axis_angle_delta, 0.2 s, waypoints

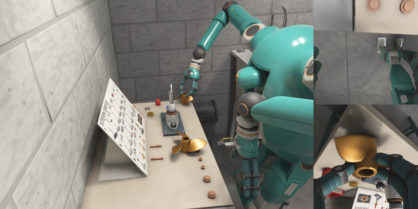R 345 -358 859, 38 34 -86, -67 74 0, 27, tips 0 -23 145, 12 21 146, -12 20 147. L 276 307 907, 0 0 -100, 0 -100 0, 126, tips 0 75 145, 12 -74 147, -12 -74 147. Base. Camera 535 842 1453, -2 -88 -47, -100 5 -5

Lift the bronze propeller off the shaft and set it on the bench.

right position: 0.0 -0.1 0.1; rotation: -0.93 0.17 -0.34 0.1; gripper: 1.2; thumb: 0.0 2.3 -1.0; index: 0.0 -1.9 -0.7; middle: 0.0 -2.0 -0.8
left position: 0.0 0.0 0.0
base: 0.0 0.0 0.0
